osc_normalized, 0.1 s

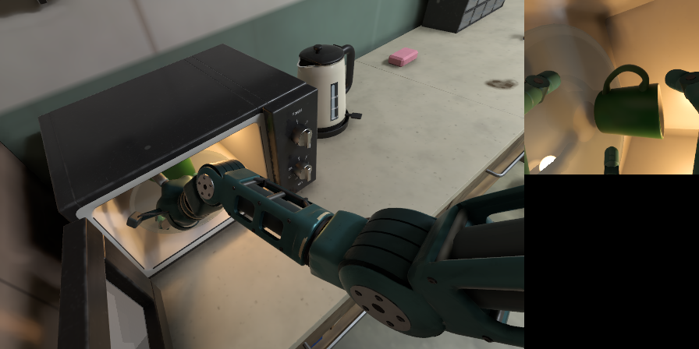R 412 557 54, 62 70 -34, 70 -30 65, 120, tips 0 -67 152, 60 35 153, -60 35 153. Camera 52 233 482, 67 19 -72, 15 -98 -13

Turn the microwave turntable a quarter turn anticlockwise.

[-0.011, -0.040, 0.007, -0.039, -0.031, 0.018, -0.67, 0.000, -0.009, 0.001, 0.000, 0.000, 0.000, 0.000, 0.000, 0.000]
